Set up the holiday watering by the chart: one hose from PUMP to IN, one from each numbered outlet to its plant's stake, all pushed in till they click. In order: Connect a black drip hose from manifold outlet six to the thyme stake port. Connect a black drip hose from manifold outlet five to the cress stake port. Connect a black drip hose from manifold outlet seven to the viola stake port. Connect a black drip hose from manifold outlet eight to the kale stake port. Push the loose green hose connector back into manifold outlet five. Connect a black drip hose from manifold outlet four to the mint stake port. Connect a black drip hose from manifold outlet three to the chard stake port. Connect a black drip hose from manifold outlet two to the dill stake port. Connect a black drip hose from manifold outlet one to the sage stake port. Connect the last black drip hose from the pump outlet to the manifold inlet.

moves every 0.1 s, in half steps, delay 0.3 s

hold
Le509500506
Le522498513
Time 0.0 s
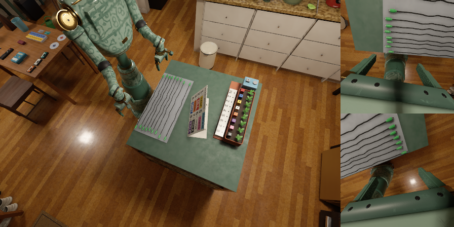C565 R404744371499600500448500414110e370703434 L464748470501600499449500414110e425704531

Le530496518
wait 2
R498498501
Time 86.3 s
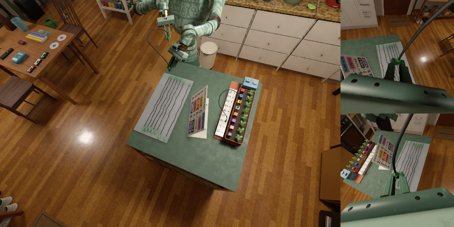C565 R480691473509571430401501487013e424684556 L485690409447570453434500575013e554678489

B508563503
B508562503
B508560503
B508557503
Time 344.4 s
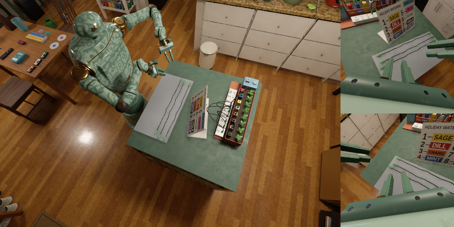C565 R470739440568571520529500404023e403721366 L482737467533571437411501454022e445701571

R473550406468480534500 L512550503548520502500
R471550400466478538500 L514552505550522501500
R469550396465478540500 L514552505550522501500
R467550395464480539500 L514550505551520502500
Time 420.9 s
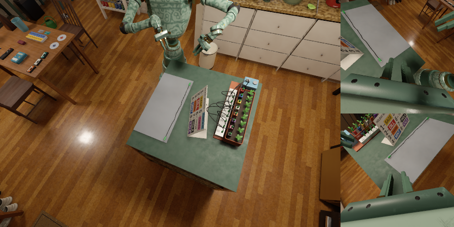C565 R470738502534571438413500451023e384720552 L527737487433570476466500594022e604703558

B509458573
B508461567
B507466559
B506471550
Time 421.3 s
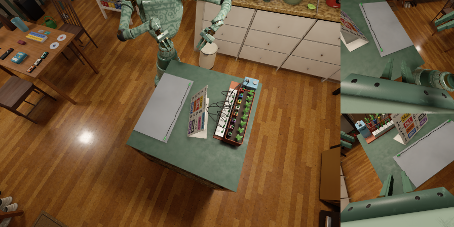C565 R477738501548571448426500433023e382720531 L536737500440570461446500584022e594703587

B504477540
B503484529
B502490517
B501495508
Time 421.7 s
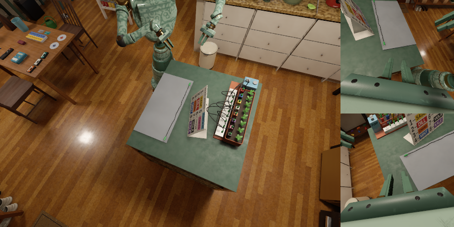C565 R482738502556571456438500421023e383720514 L540737511447570452433500574022e582703607

B501492510
B502484520
B504473533
B507464545
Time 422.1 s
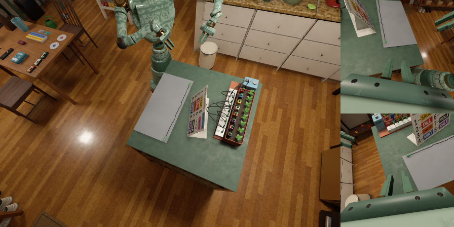C565 R483738502558571459442500419023e384720509 L541737514450570449429500571022e577703614

B509456556
R499500498 B511449565
B512444571
B513440576
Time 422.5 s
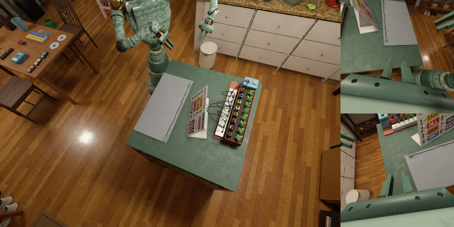C565 R483738503561571464449500414023e384720500 L539737519454570445423500564022e567703621

B514438578
B514438578
B513439576
B512443572
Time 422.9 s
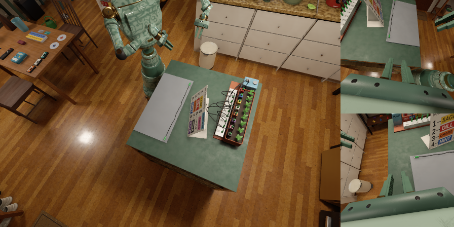C565 R483738502567571477468500405023e387720479 L535737529467570437412500547022e541703635

B511448565
B509455557
B507463547
B505472535
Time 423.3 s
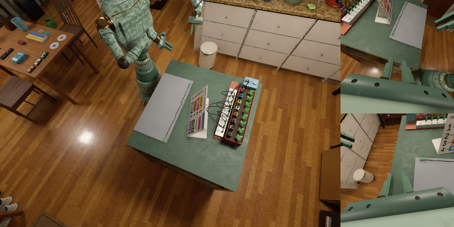C565 R483738500571571495492500400023e394720457 L526737540483570431403500524022e510703644

B503482522
B501492510
B502493503
B506486503
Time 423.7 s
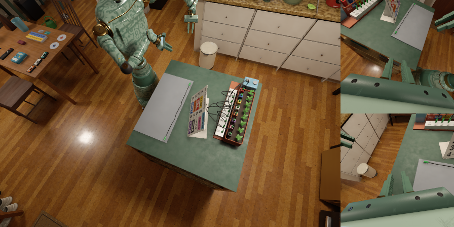C565 R483738500571571503504500400023e401720444 L521737544491570429401500512022e489703645

B511475507
L497498490502500499500 B515465510
B519456512
B523449514
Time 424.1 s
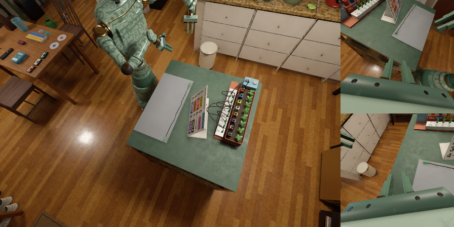C565 R483738498570571504506500400023e402720440 L520737543493570429400500510022e486703643

B525443516
B526440517
B527438517
B527438517
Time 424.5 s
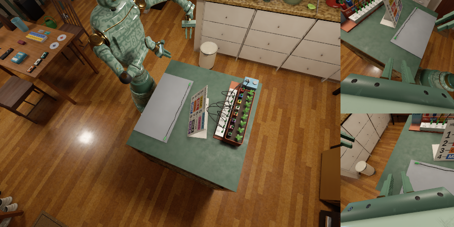C565 R481738480570571507510500401023e402720422 L516737526496570429400501506022e479703627

B526441517
B524446516
B521452514
B517460511
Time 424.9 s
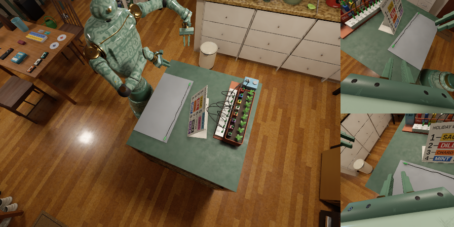C565 R479738459570571510515500401023e403720395 L512737507499570429400501502022e470703605

B513469508
B508480505
L499500506 B504491503
hold
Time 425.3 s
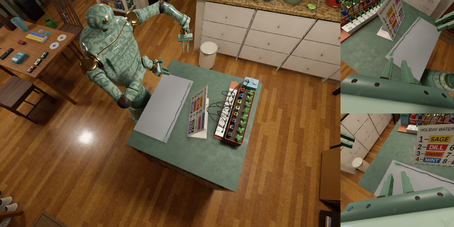C565 R478738441569571513519500402023e406720375 L510737490502570429400501498022e463703586

hold
hold
hold
hold
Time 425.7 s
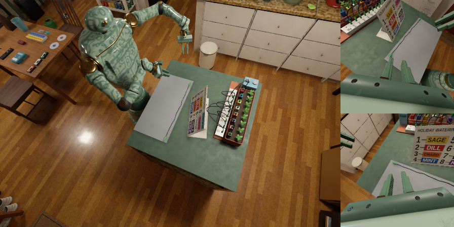C565 R478738437569571514520500402023e406720369 L509737487503570429400501496022e461703581

hold
hold
hold
hold
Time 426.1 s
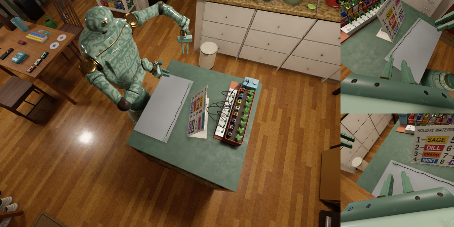C565 R478738437569571514520500402023e406720369 L509737487503570429400501497022e461703581

hold
B503493502
B509480507
B516466512
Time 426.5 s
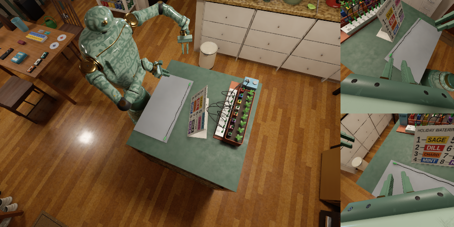C565 R478738437569571514520500402023e406720369 L509737487503570429400501497022e461703582

B521456514
B523451516
B522452516
B519458514
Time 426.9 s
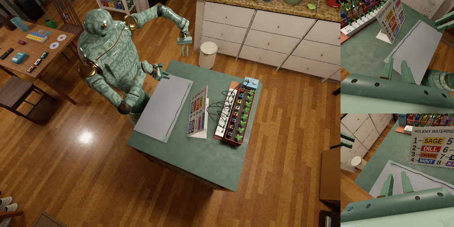C565 R479738429569571515522500402023e408720361 L508737480505570429400501494022e459703575

B514470510
B507484505
hold
hold
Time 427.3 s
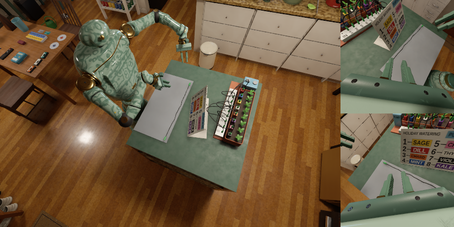C565 R480738414568571518526500403023e412720342 L508737465507570429400501490022e454703557

hold
hold
hold
hold
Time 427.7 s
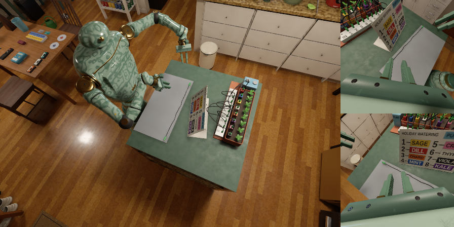C565 R480738411568571519527500404023e413720338 L507737463508570429401501489022e453703553

hold
R496508488495496506500 L500508500507502500500
R493518473489492513500 L502518496516504498500
R489530451481488521500 L502532493528508494500
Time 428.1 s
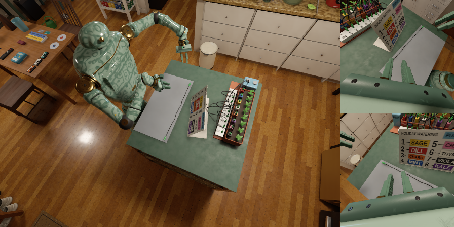C565 R480738411568571519527500404023e413720338 L508737462508570429401501489022e453703553

R484542435474484529500 L504542495540510493500
R482548424469480535500 L506548495547512493500
R481550417466478538500 L509552496548512492500
R480550415464478539500 L509552496550512491500
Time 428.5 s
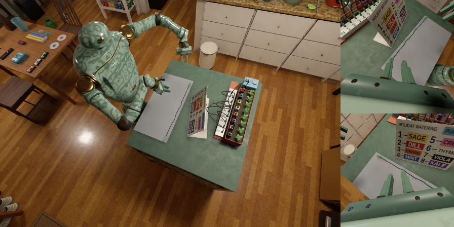C565 R478743403558580516533494406023e412717335 L508743462507580440400504494022e456704550

R479550414466478538500 L508550497551512492500
R477548415466478538500 L508548497551512492500
R479546414466478538500 L509548496553512491500
R482544414464478539500e513494511 L509548496552512489500
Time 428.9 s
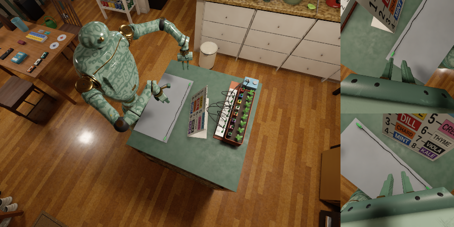C565 R474754386533594501551484416023e411711330 L510754461507595471401509505022e465708539

R482544414464478539500 L508546497550514491500
R480544415466478538500 L508546497551514492500
R480542413466478538500 L509544496551512492500
R480542413466478538500 L508542494550512491500
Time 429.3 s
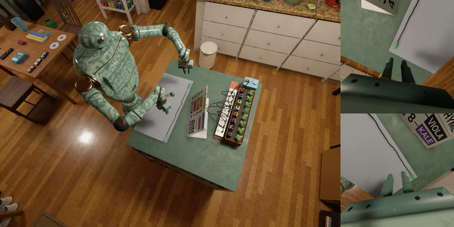C565 R470764368507598481569482430023e412709331 L512764460512599507402511518022e473710524

R483540413464476536500 L509542496548512492500
R484540417464476536500 L509544496548512492500
R486542423468480534500 L506544495545512494500
R491550440475484526500 L504550495535510494500
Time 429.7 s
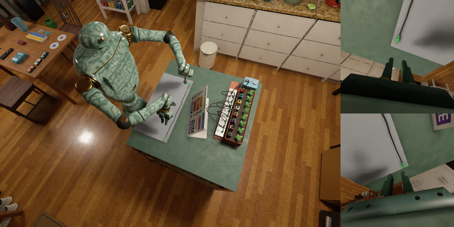C565 R466772349485589457583489446023e415709334 L514773459519589541405507530022e478712506

R495554459482488516500 L502554496524506495500
R496546481489492508500 L499546498512504499500
R499532496 L498532501
R501518502 L497520502
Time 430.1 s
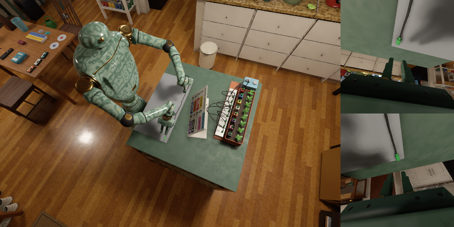C565 R463782334472574438591500459023e417715340 L516783458527573563408501538022e477718488

R500508503
L498504501
R500502500
hold
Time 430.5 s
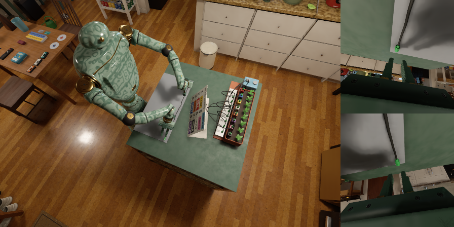C565 R463788333472571435592501461023e417721344 L517789458527571565408500539022e474723484

hold
hold
R499508496 L503508500
R501518492500502500500 L507518502
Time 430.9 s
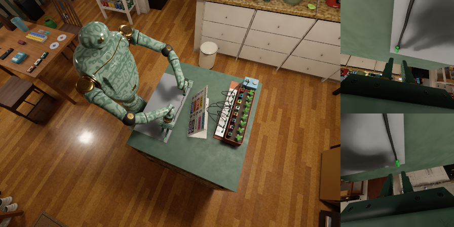C565 R463789333472571435592500461023e417721344 L516790458527571565408500539022e474723484

R503528488500504500500 L508530504502500499500
R503534488499504498500 L508534504
R502534493 L504534502
R499530498 L500526500
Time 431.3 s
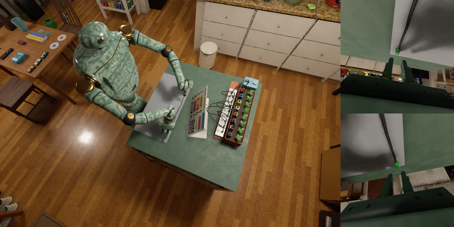C565 R464791332471571435592500460023e417722345 L518792459527571565408500539022e474724483

R500520500 L500518500
R500510500 L500510500
R501504502 L499504498
hold
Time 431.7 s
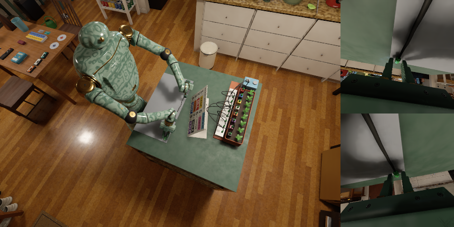C565 R464798330471570435591500459023e418726349 L518799459527570566408500539022e471728479

hold
hold
R498502501503500500478 L498502501498500501478
hold
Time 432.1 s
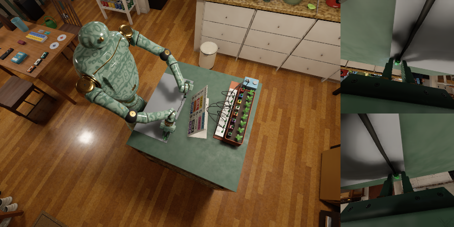C565 R464799330471570435591499459023e418727351 L518800459528570566408500539022e470728478

hold
R498502501500502500500
hold
hold
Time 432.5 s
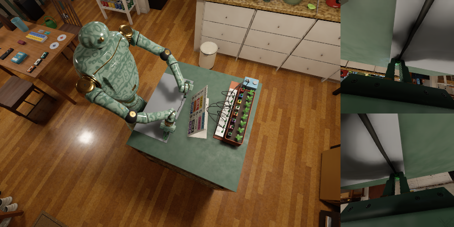C565 R464799330471571435591500459013e418727350 L518800459528571565408500539013e471728479

R498488501 L500488500
R500470503 L499470498
R500442503 L498440497
R500422507 L496420495499498498500
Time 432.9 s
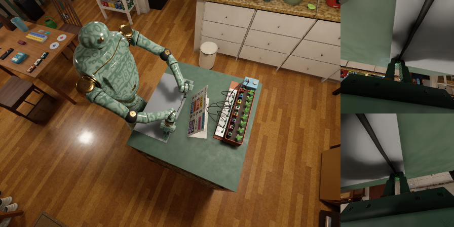C565 R464799330470571436591500458013e418727351 L518800459528571565408500539013e471728479

R505414514502504496500 L496414491493494498500
R513420521507510490500 L494420485488490497500
R520436535515516479500 L492436479476482495500
R530450548518522470500 L488450474464476492500
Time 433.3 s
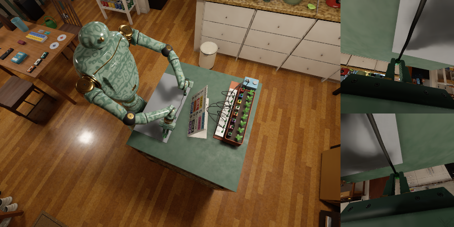C565 R465786332472571436591499458013e417722344 L518787458528571564408502539013e474723484

R535458558521526465500 L486458471456472490500
R538460562524528462500 L486460468454472492500
R538462562525526459500 L488462467453472490500
R540462558526526458500 L487462465453470490500
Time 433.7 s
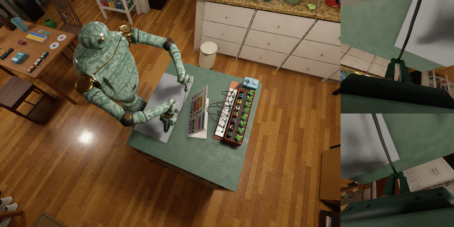C565 R470774340478582447584488447013e418713340 L516774453525582552404513525013e478715490

R538462559526526458500 L487462465453470490500
R539460560525528459500 L490460465455472489500
R541460559525528459500 L490460465455472489500
R544458560525526459500 L490460465453472490500
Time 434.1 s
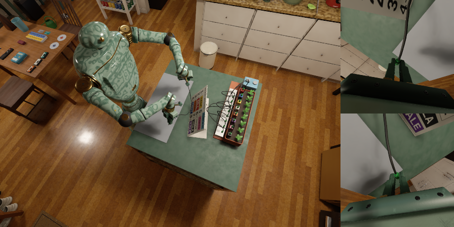C565 R478766352496594466566477429013e417708337 L513766446523594527403525498013e479711499

R541458559526526458500 L491460467453472490500
R541458559526526458500 L491458467453472490500
R540458558525526459500 L491456467453472490500
R543456558525526459500 L491456467455472489500
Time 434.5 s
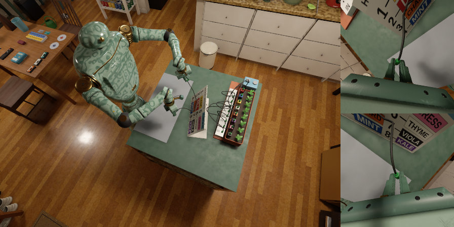C565 R487757365519596481543475413013e416707336 L511758438529596500409527469013e478710507

R543454558525526459500 L494454468455472489500
R541454556525526459500 L492454469453472490500
R537454554523524461500 L492456469455472489500
R534458550522522462500 L493460473460474490500
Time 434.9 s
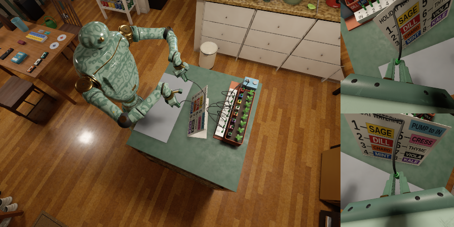C565 R496748377545589492518482403013e416708336 L510749431539589475420519443013e476711515

R527468537516518471500 L495466479468482491500
R517478523511512482500 L498478487478488494500
R508490511506506491500 L498490494
L498496497497498500500
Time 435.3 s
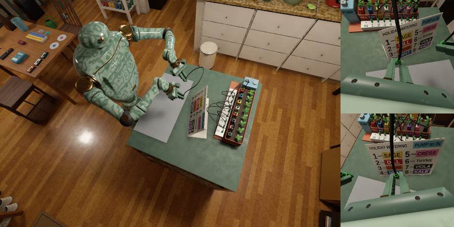C565 R504740388566575495498496400013e418711339 L508740425552575459434504425013e474714518

hold
hold
hold
hold
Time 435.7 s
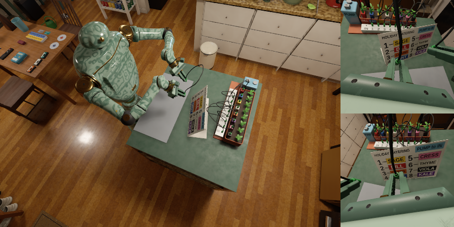C565 R506738390571571495493500400013e419713341 L508738424555571456437500422013e474715519

hold
R499498498
hold
hold
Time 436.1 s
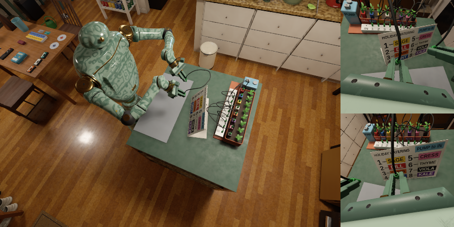C565 R506738390570571495494500400013e419713341 L508738424555571456437500422013e474715518

hold
hold
hold
hold
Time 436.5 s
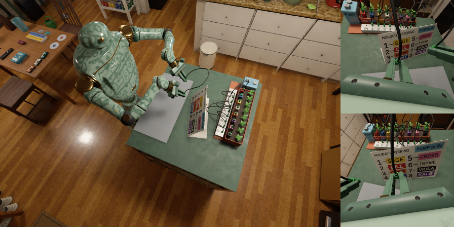C565 R506738390570571495493500400013e419713341 L508738424555571456437500422013e474715518

hold
hold
hold
hold
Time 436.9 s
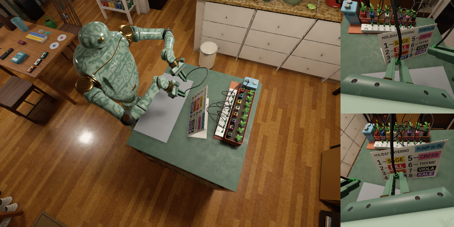C565 R506738390570571495493500400013e419713341 L508738424555571456437500422013e474715518

hold
hold
hold
hold
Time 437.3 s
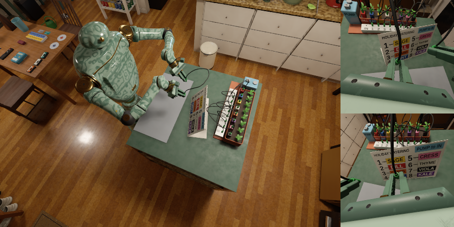C565 R506738390570571495493500400013e419713341 L508738424555571456437500422013e474715518

B498504499
B496509497
B494514495
B493519494
B491523492
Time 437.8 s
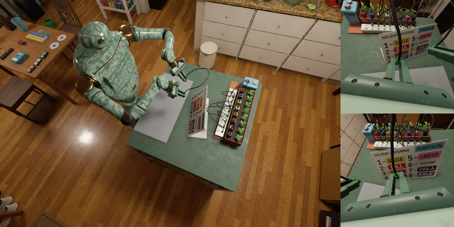C565 R506738390570571495493500400013e418713341 L508738424555571456437500422013e474715519

B489527491
B487531490
B485535489
B484538487
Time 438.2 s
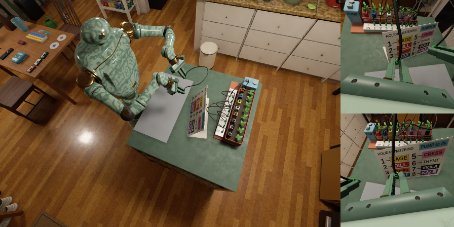C565 R505738397570571494491500400013e417713349 L508738431554571454435500424013e475715525

B483541486
B483544486
B482545486
B481546485
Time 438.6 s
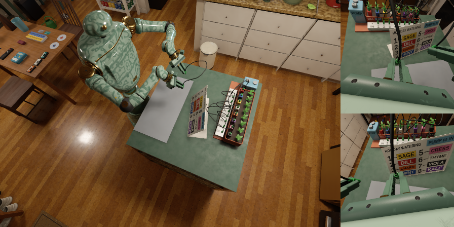C565 R503738409570571491488500401013e414713363 L507738442552571453433500426013e478715537

B481547485
B481548484
R500500500 B481547484
B481546485
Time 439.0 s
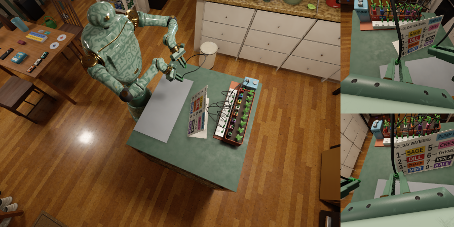C565 R502738424570571488484500401013e411713381 L508738457550571450430500429013e483715553

B481545486
B482543486
B483541487
B485538488
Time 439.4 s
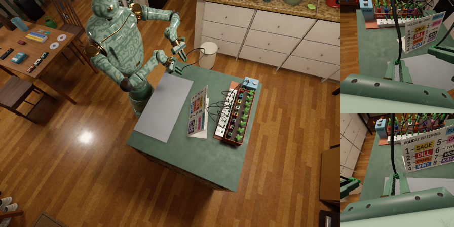C565 R502738439569571485479500402013e409713401 L509738472548571448427500432013e488715569

B486535489
B487531490
B489527491
B491523492
